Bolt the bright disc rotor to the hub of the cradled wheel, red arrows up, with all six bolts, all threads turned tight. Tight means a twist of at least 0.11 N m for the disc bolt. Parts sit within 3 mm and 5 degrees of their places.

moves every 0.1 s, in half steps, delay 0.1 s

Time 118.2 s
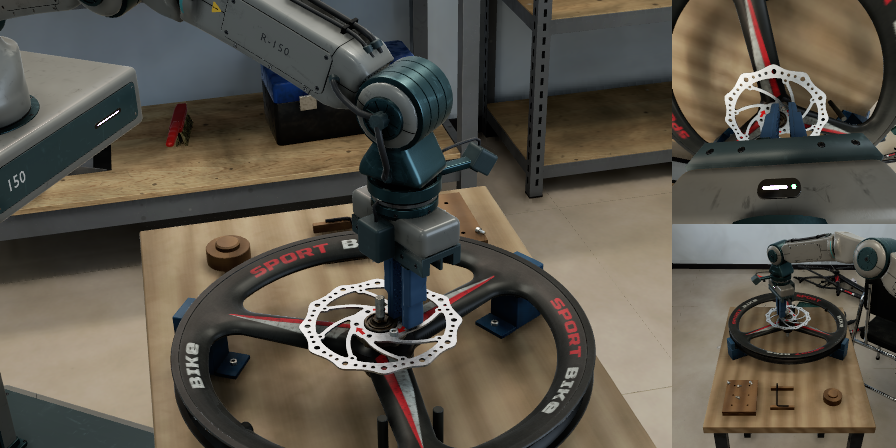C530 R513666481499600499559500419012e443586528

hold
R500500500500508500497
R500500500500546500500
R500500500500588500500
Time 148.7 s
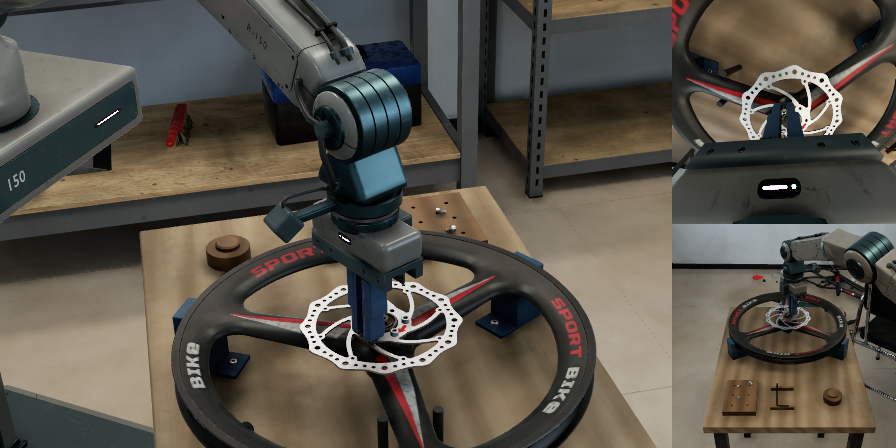C530 R503666475499600500445500584007e449582538

R501500499500396500505
R500500500501386499500
R500498500501386499500
R500500500501402499497
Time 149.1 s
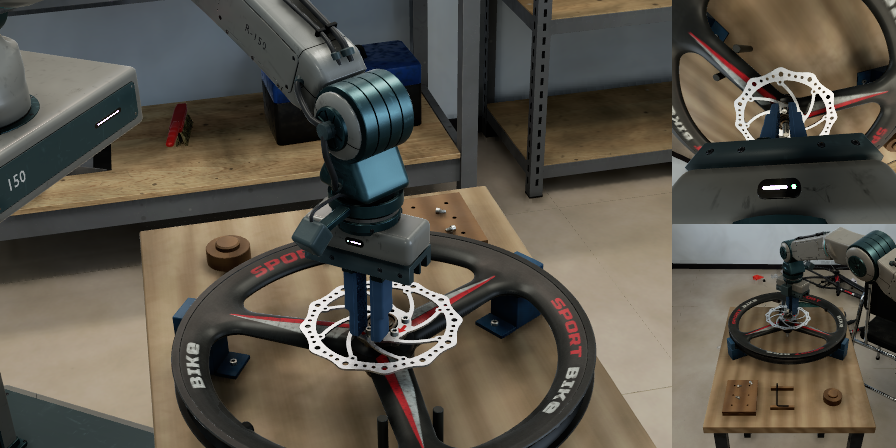C530 R504666475499600500408499539012e447582536

R500500500500478500500
R500500500500560500491
R500500500499604501500
R500500500499614501500
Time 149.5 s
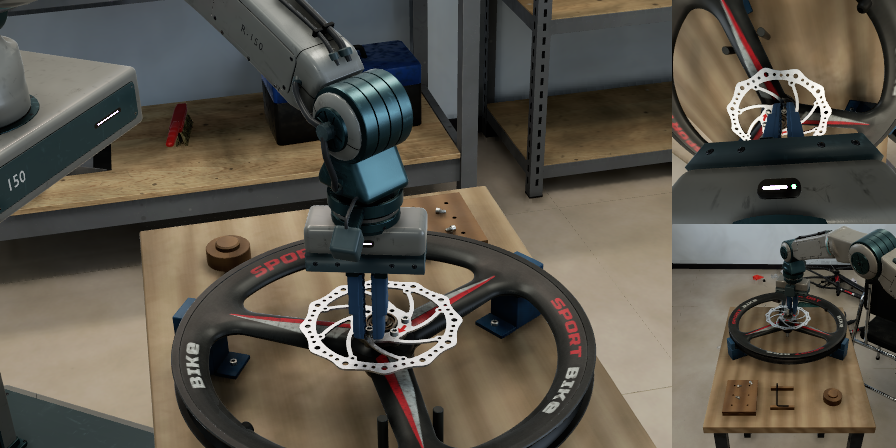C530 R504666475499600500402499520007e446581535

R501500501500614500500
R501500501499598499497e516504518
R503500500499522499500
R501500499500438500505
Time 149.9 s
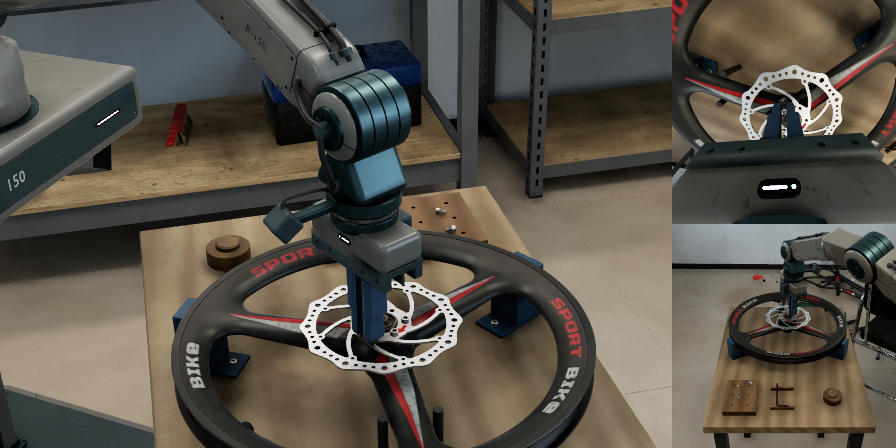C530 R503666475499600500445499584007e449582538

R501500499500394500500
R499500499500386500500
R499498501500386500500
R500498500501402499497
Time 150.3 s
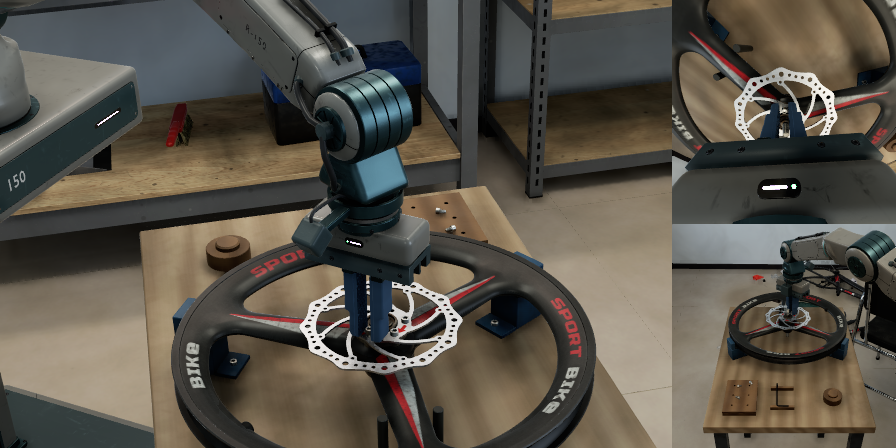C530 R504666475499600500408499539012e448582536

R500500500500478500500
R500500500500562500492
R500500500500606500500
R500500500500614500500
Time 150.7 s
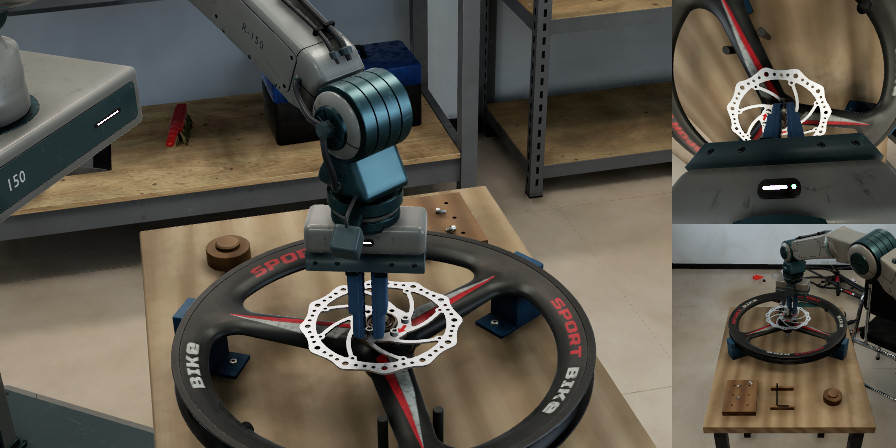C530 R504666475499600500402500521007e447581536

R500500500499612501500
R501500501499598501509
R501500499500522500500
R501500499501438499510
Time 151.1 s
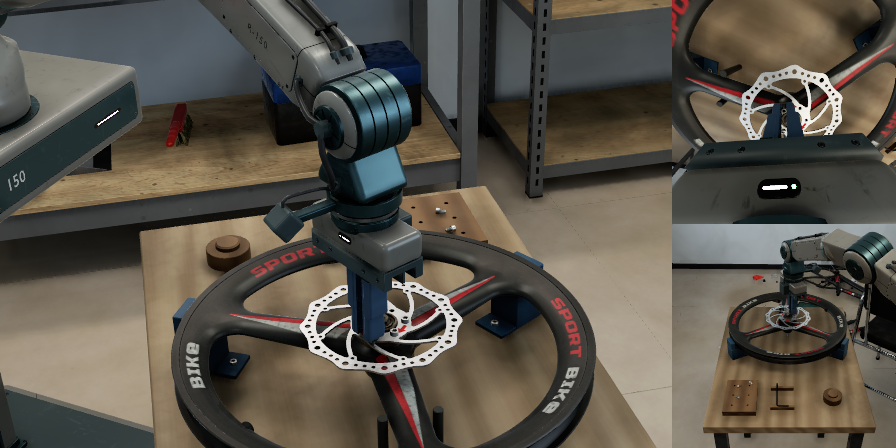C530 R503666475499600500445499584007e449583538

R501500499501394499505
R500500500500386500500
R500500500499386499500
R500500500501394499500
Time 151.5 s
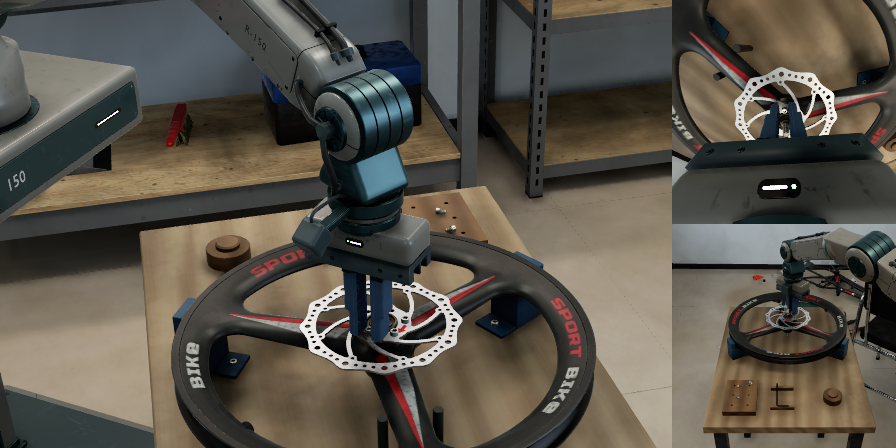C530 R504666475499600500408499539012e447582536

R499500499500434500500
R500500500500474500500
hold
hold
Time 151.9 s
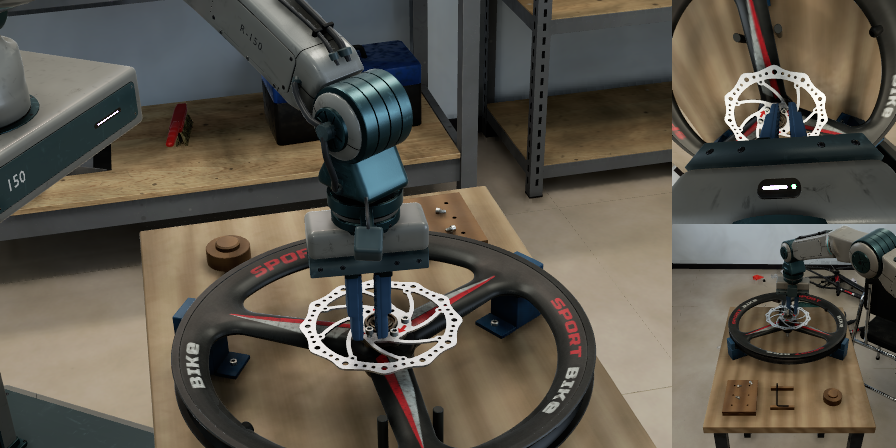C530 R504666475499600500401499489012e446581534

hold
hold
R499500501500546500497
R500500500500592500487
R500500500500614500500
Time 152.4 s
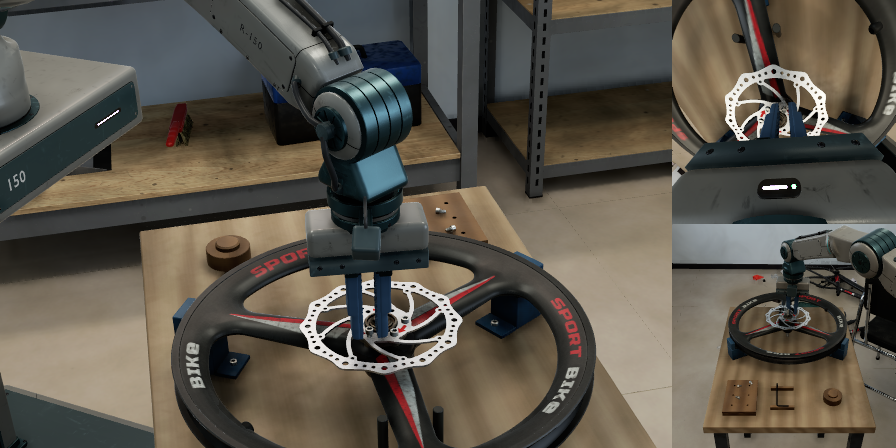C530 R504666475500600500400500500009e446581535

R500500500500614500500
R501500501499614501500
R503500500499598501497
R503500500500522500500
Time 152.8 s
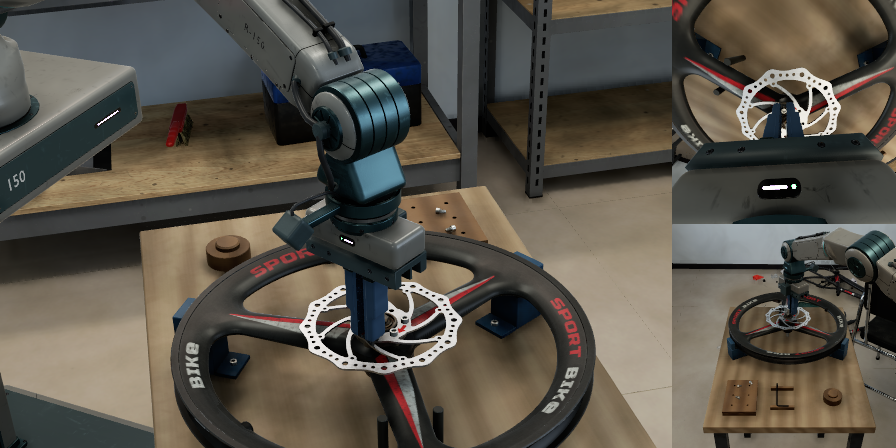C530 R503666475499600500433500574007e449582538

R501500499500438500505
R501500499501394499500
R500500500501386499500
R500500500501386499500
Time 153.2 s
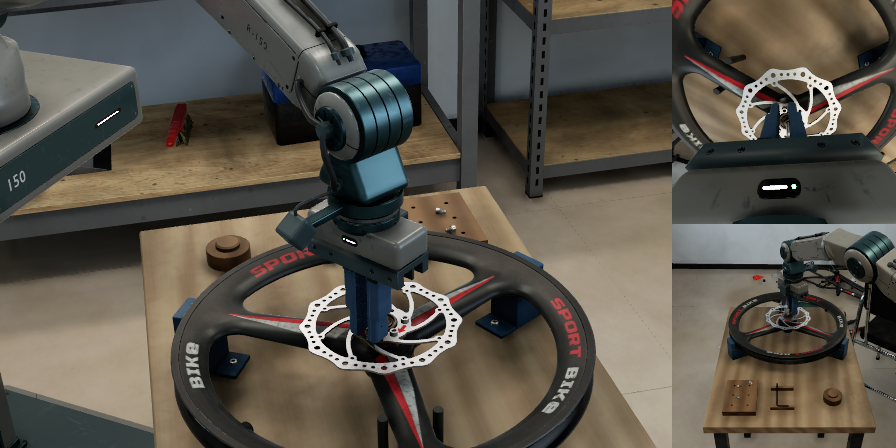C530 R504666475499600500418499557012e448582537

R500500500500402500497
R500500500500478500500
R500500500500560500490
R500500500499604501500
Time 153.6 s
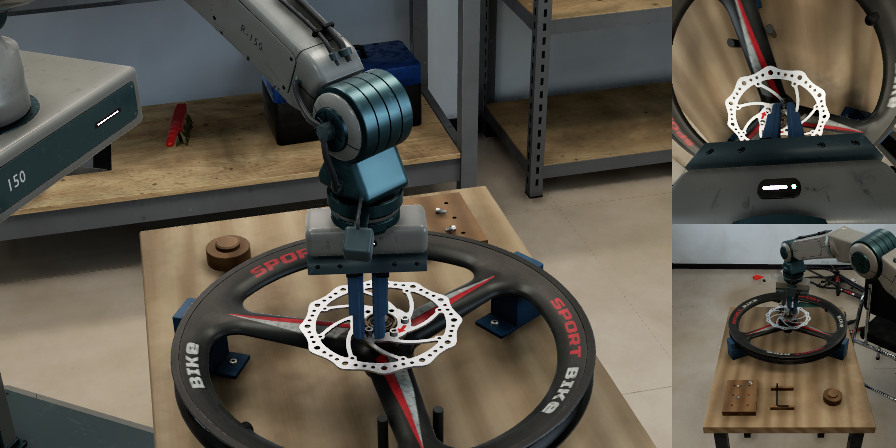C530 R504666475499600500400499504008e446581535

R500500500499614501500
R501500501500614500500
R503500500499598499509
R503500500499522499500
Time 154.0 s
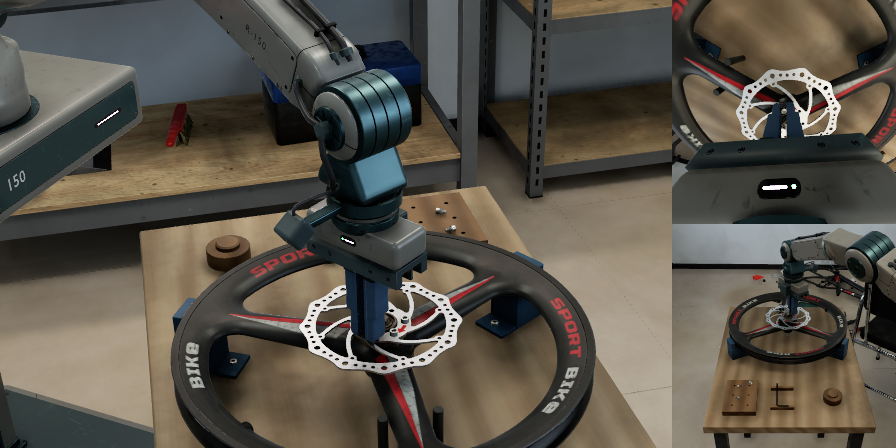C530 R503666475499600500432499574007e448582537

R501500499500440500510
R501500499500396500505
R500500500501386499500
R500498500501386499500
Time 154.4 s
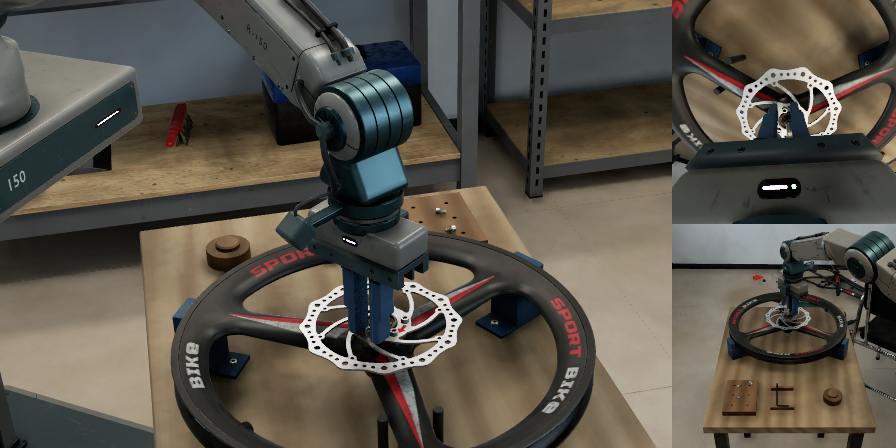C530 R504666475499600500418499558015e448582537

R499500499500400500496
R499500499500478500500
R500500500500562500495
R500500500500604500500
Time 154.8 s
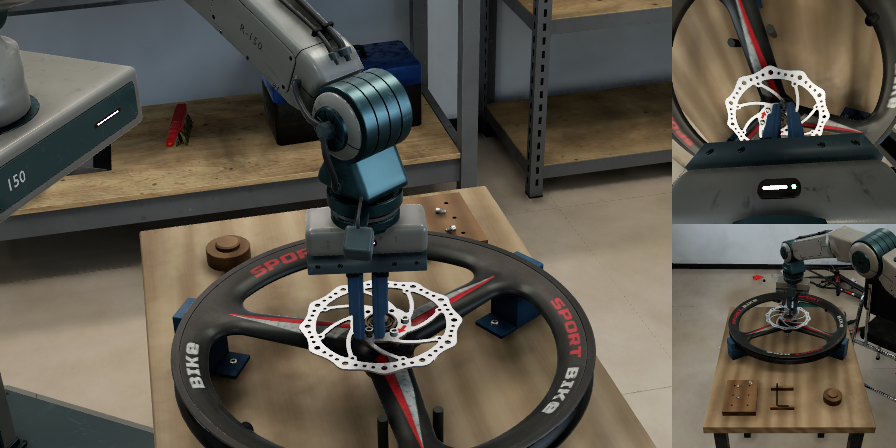C530 R504666475500600500400500504008e446581535

R500500500499612501500
R501500501499614501500
R503500500499600501509e515510516
R503500500500522500500
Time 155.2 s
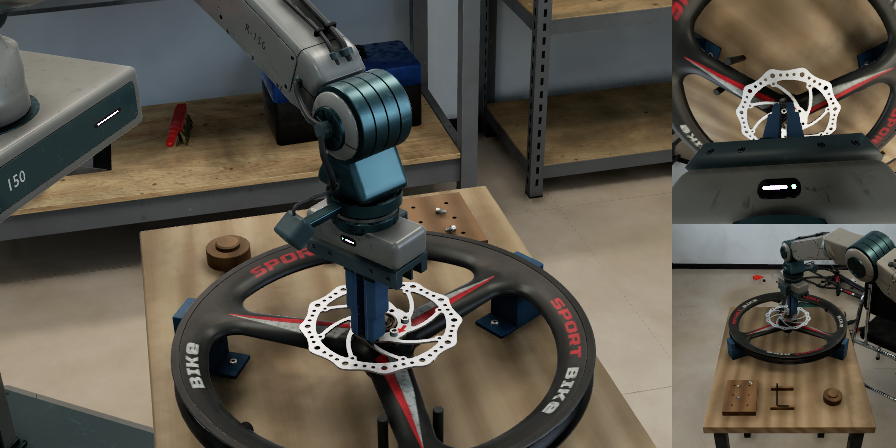C530 R503666475499600500432499574007e448582537

R501500499499438499510
R501500499500394497505
R500500500501386499500
R500498500501386499500
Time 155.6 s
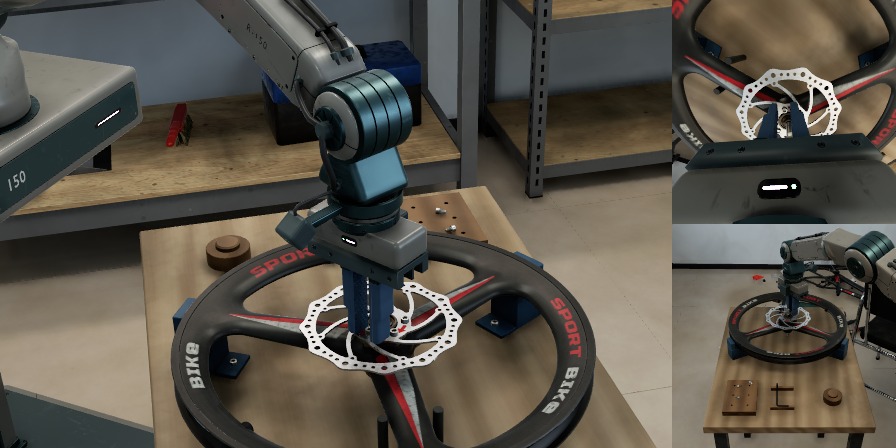C530 R504666475499600500418500557013e448582537

R500500500500402500497
R499500499500478500500
R500500500500562500491
R501500501500604500500
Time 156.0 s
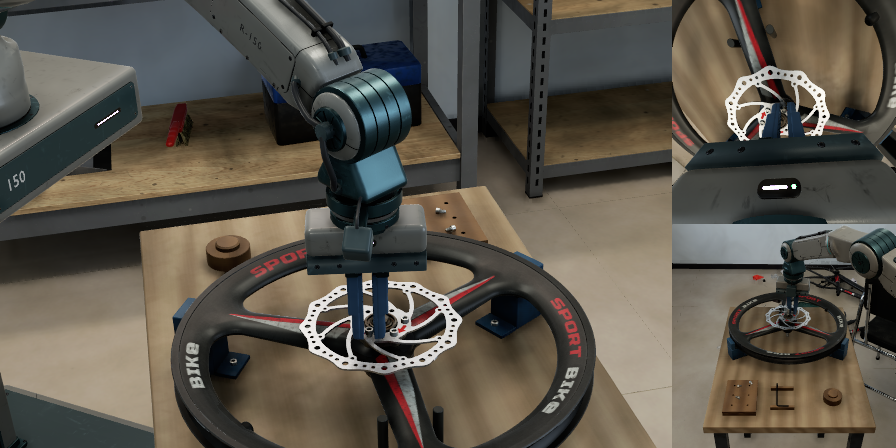C530 R504666474500600500400500504009e446581535

R501500501500612500500
R501500501500614500500
R503500500499600501497
R503500500500522500500
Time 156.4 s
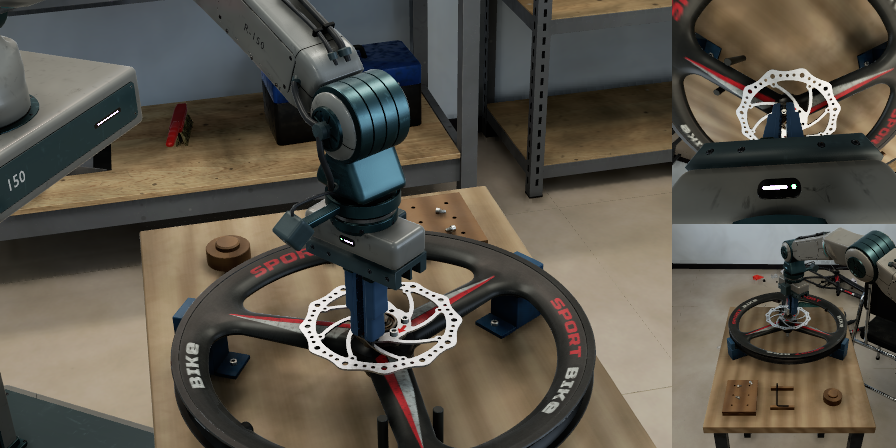C530 R503666475500600500432500574006e448582538

R503500500500438500506
R503500500501394499500
R500500500500386500500
R499498499500386500500
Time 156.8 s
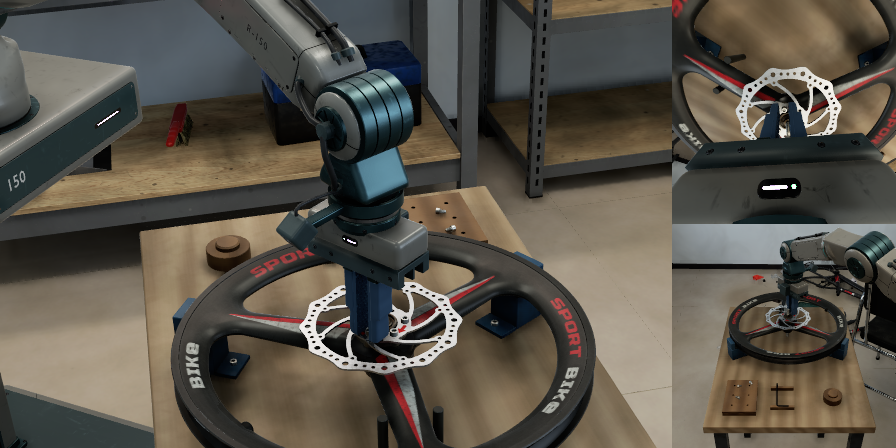C530 R504666475499600500418499557012e448582537

R500500500501402499496
R499500499501478499500
R500500500500562500489
R500500500499606501500
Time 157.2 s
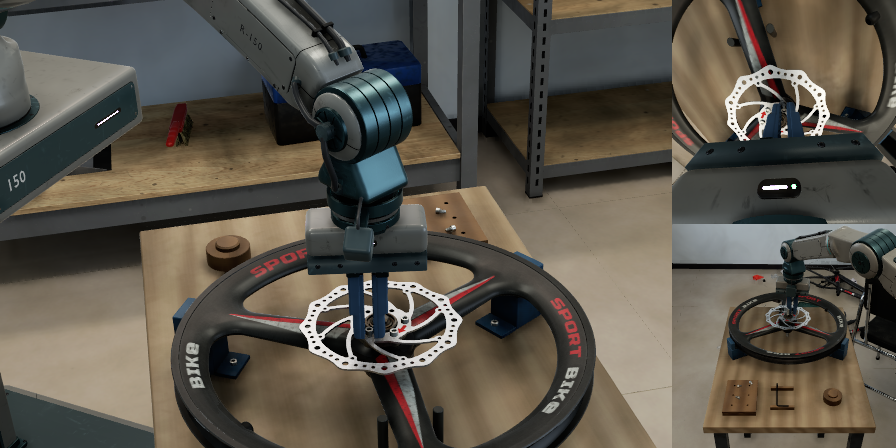C530 R504666475500600500400500504008e446581535

R500500500499614501500
R500500500500614500500
R501500499500598500497
R501500499500522500500
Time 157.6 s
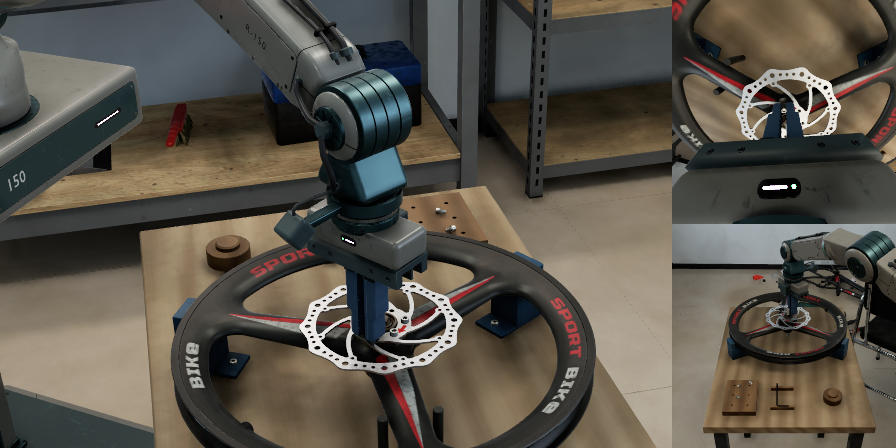C530 R503666475499600500433499574006e448582537

R501500499499438499506
R501500499499394499500
R500500500500386500500e492496494
R500498500500386500500
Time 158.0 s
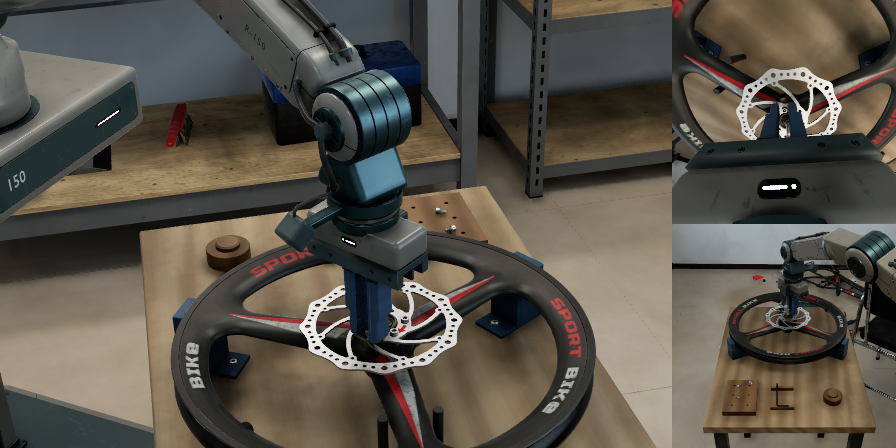C530 R504666475500600500418500557012e448582537

R500500500500394500500
R499500499500432500500
R500500500500474500500
R501500501
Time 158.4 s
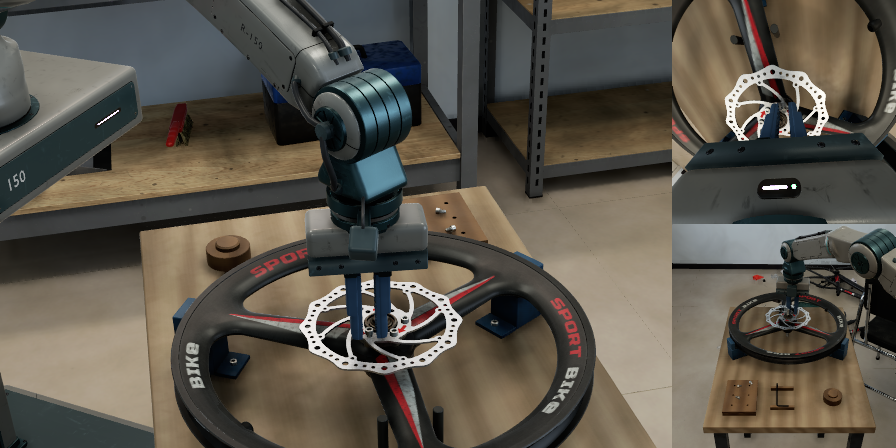C530 R504666474500600500400500491012e446581535

hold
R499500501500508500497
R500500500500546500500
R500500500500586500491
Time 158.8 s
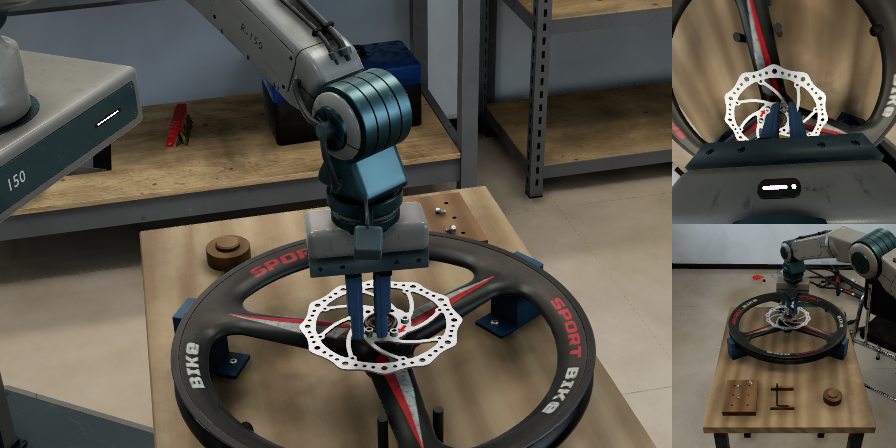C530 R504666475500600500400500491009e446581535

R500500500500608500500
R500500500500614500500
R500500500500614500500
R501500499499598501497
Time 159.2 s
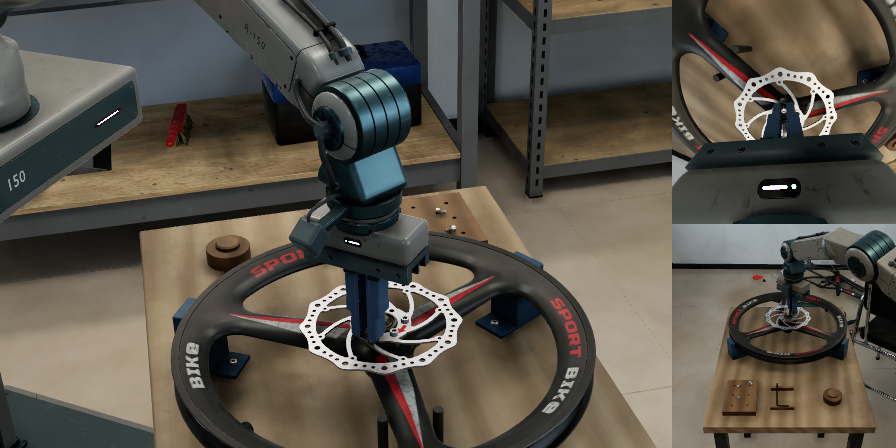C530 R503666475499600500419500558006e448582537

R501500499499522501500
R501500499500438500506
R501500499501394499500
R500500500501386499500
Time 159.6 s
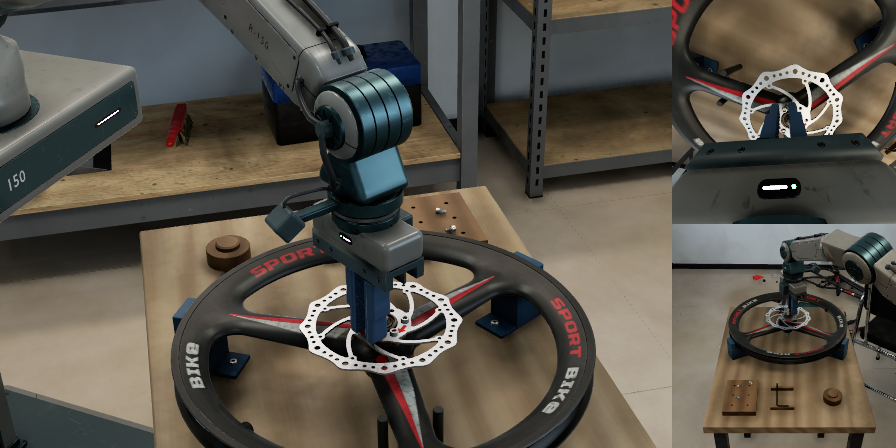C530 R504666475499600500431499573012e449583538

R500500500500386500500
R500500500500402500497
R500500500500478500500
R500500500500562500487
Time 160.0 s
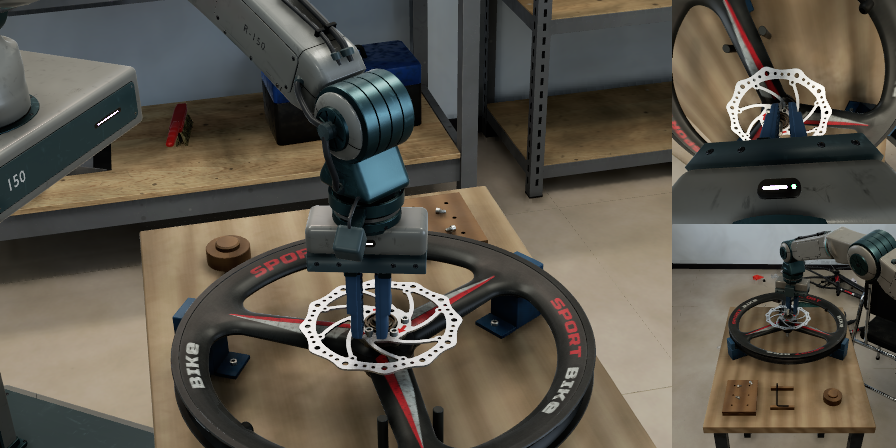C530 R504666475499600500400499502012e446581535

R499500501500604500500
R501500501500612500500
R501500501500614500500
R503500500499600499497
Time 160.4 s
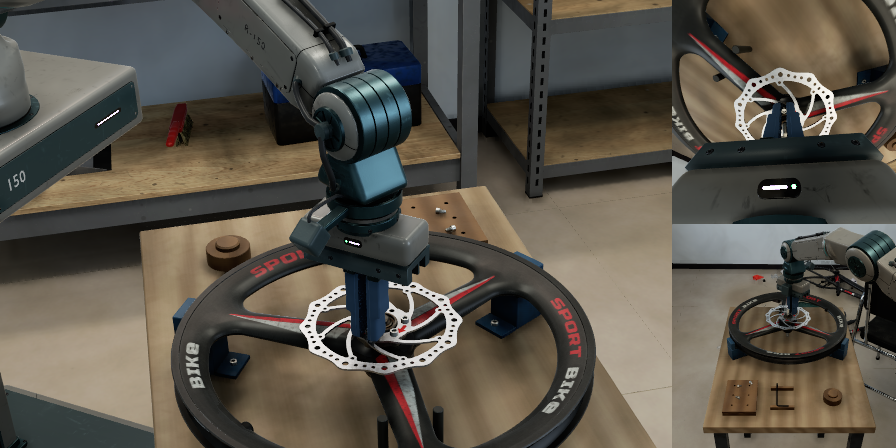C530 R503666475499600500418499558007e448582537

R503500500499522499500
R503500500500438500506
R503500500500394500500
R499500499500386500500
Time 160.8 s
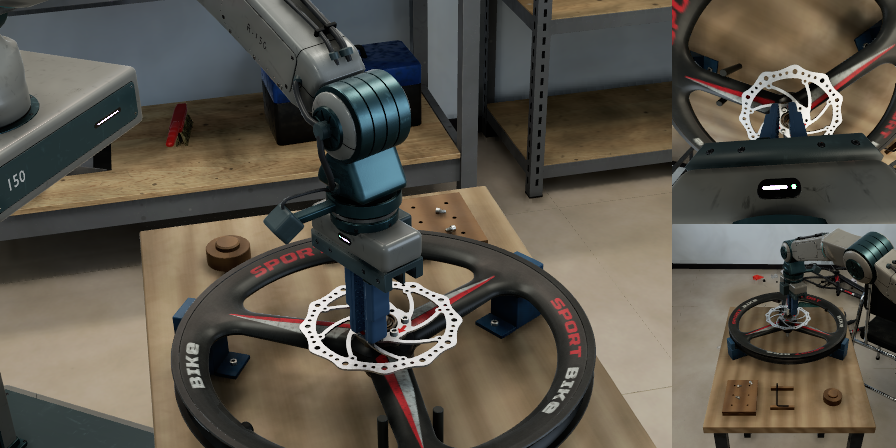C530 R504666475499600500431499573013e449582538

R499498499500386500500
R500500500501402499496
R500500500500478500500
R500500500500562500492
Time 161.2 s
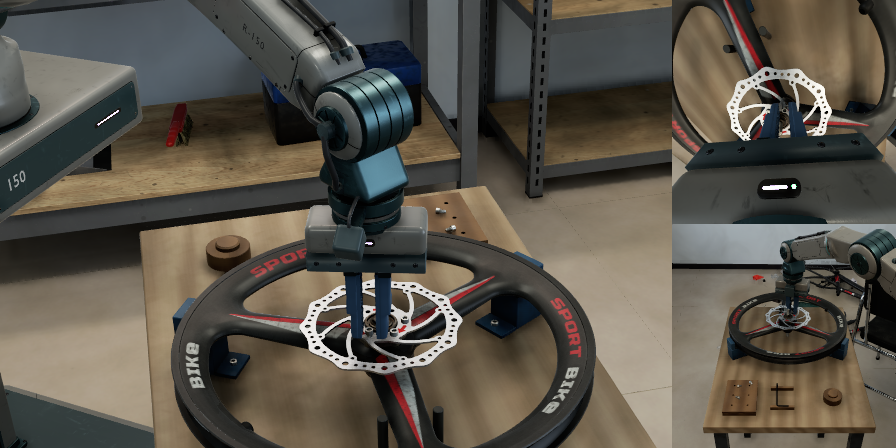C530 R504666475499600500400499502008e446581535

R500500500500604500500
R500500500500614500500
R500500500499614501500
R501500499499598501509
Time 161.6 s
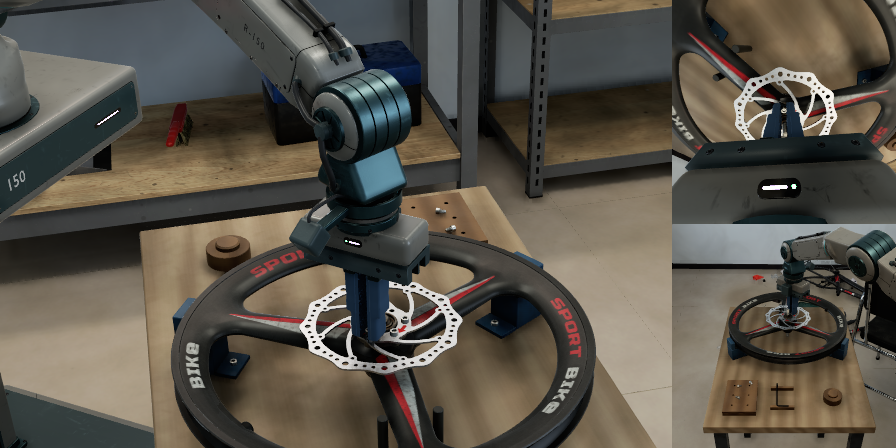C530 R504666475499600500419499558007e448582537

R501500499500522500500
R501500499499438499510
R501500499500394497505
R501500499501386499500
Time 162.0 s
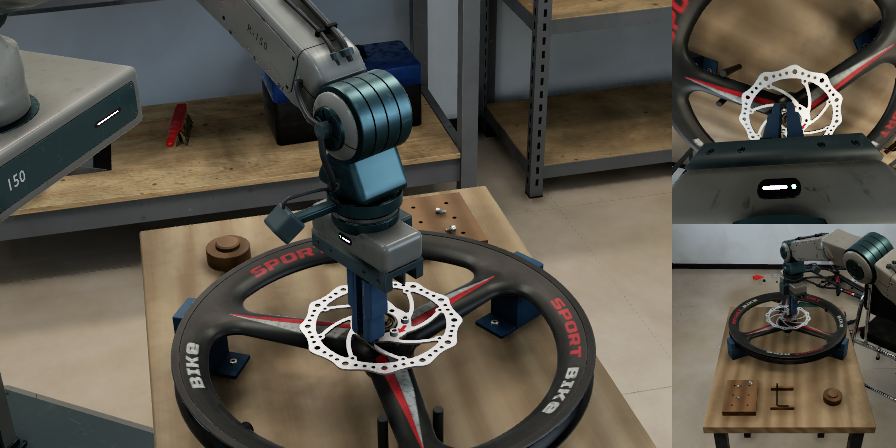C530 R504666475499600500432500573009e449582538

R499500499500386500500
R500500500500400500497
R500500500500478500500
R500500500500562500492
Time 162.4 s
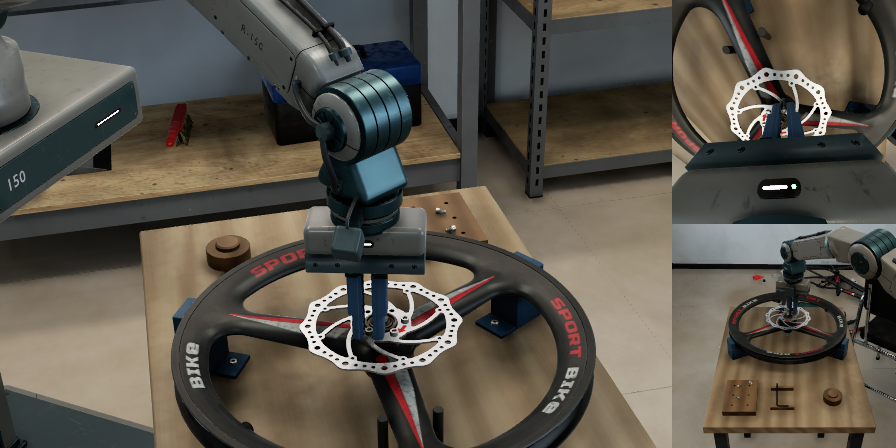C530 R504666475499600500400499502008e446581535

R499500501500604500500
R501500501500612500500
R501500501499614501500
R503500500499600501509
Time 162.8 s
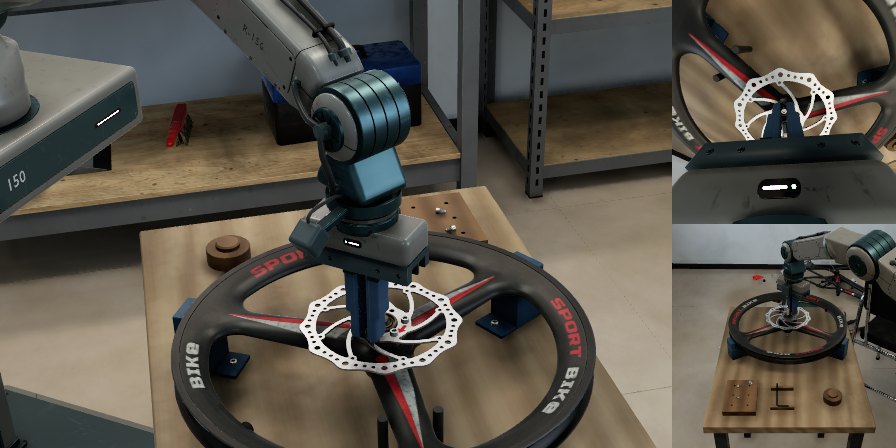C530 R503666475499600500418499558007e448582537

R503500500500522500500
R503500500500438497510
R501500499500394497505
R499498499500386500500
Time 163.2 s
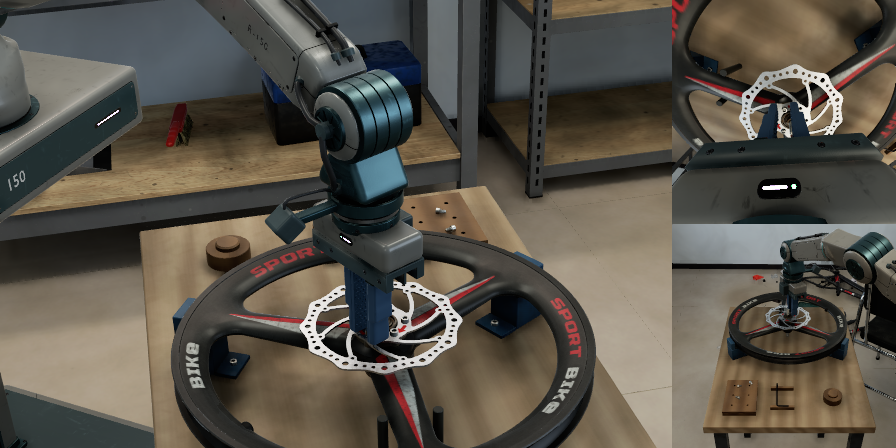C530 R504666475499600500431499573017e449582537

R500498500500386500500e492496491
R500500500500402500496
R500500500500478500500
R500500500500562500495
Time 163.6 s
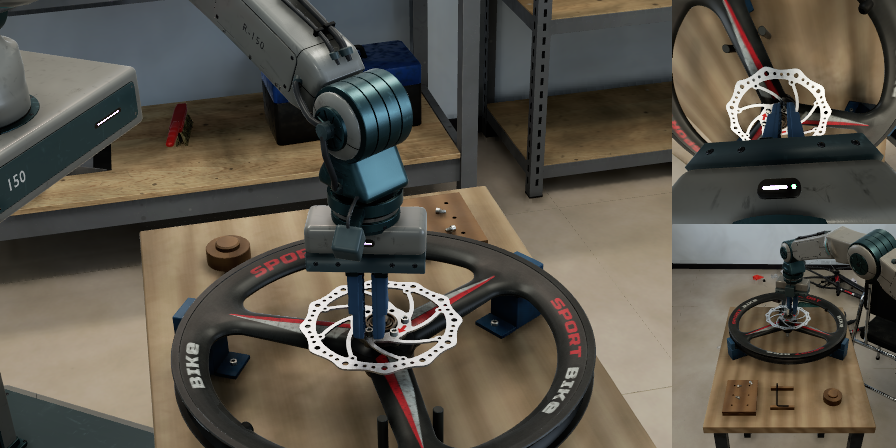C530 R504666475499600499400499502008e446581535

R500500500500606500500
R500500500500614500500
R500500500500612500500
R501500499499598501509
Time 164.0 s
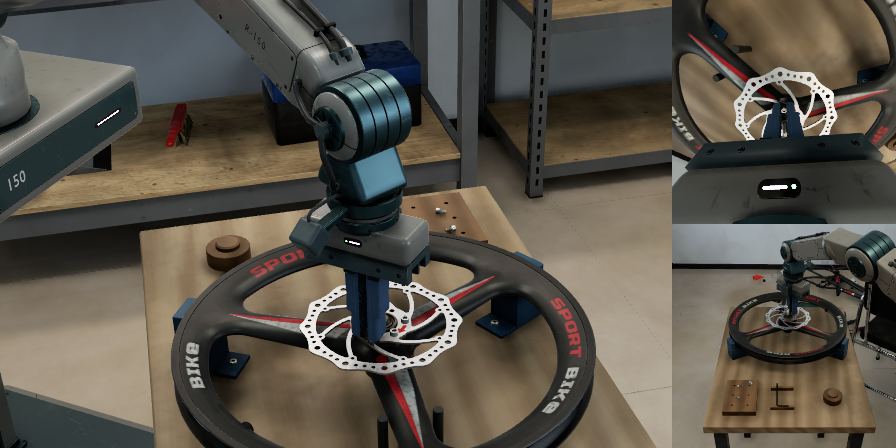C530 R504666475499600500419499558007e448582537

R501500499499522501500
R501500499500438500510
R501500499500394497505
R500500500501386499500
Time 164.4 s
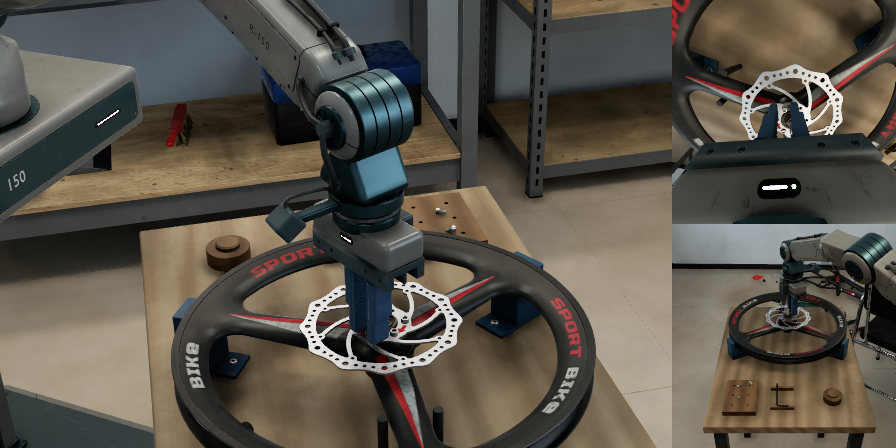C530 R504666475499600500431499573017e449583538

R499498501500386500500
R500500500500394500500
R500500500500432500500
hold
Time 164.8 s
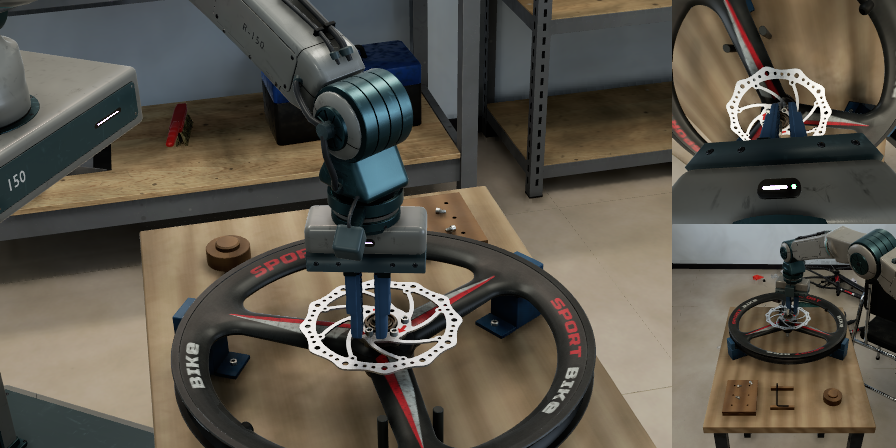C530 R504666475499600499400499500012e446581535

hold
hold
R499500499500546500497
R500500500500592500487
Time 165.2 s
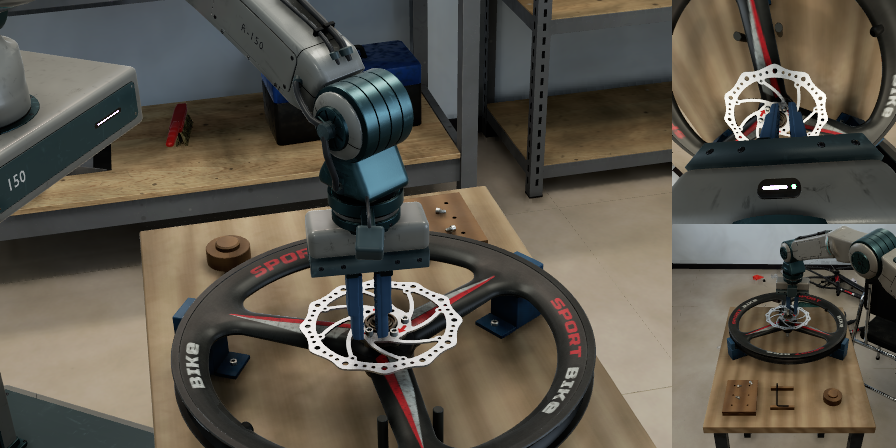C530 R504666475499600499401499489012e446581535

R501500501500612500500
R501500501500612500500
R501500501500614500500
R503500500499598499497
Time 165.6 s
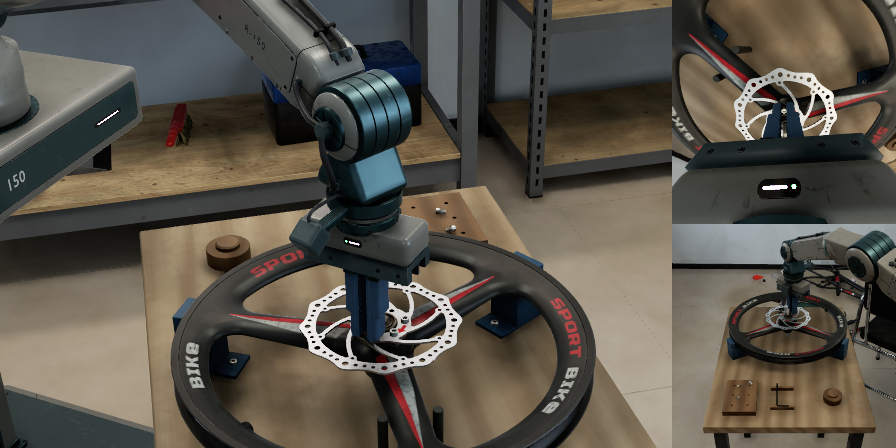C530 R503666475499600500418499558007e448582537

R503500500499522499500
R503500500500438500506
R503500500500394500500
R499500499500386500500
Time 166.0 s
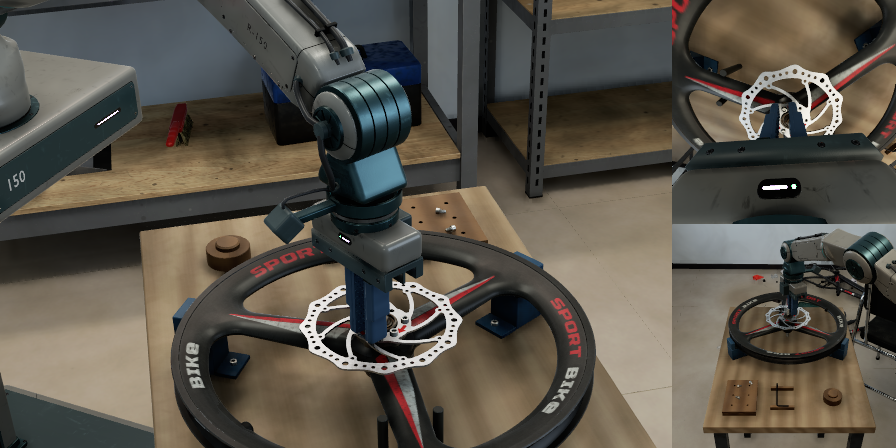C530 R504666475499600500431499573013e449582538

R499498499501386499500
R500500500501402499496
R499500499500478500500
R500500500500562500492
